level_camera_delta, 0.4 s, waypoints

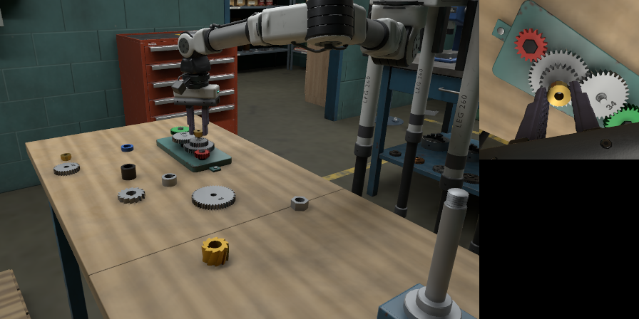R -110 338 1042, 1 100 -1, -98 1 19, 26. Base. Camera 416, 0 38 93, 100 0 0

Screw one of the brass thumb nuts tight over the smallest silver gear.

R500503500500502500474 B500500500
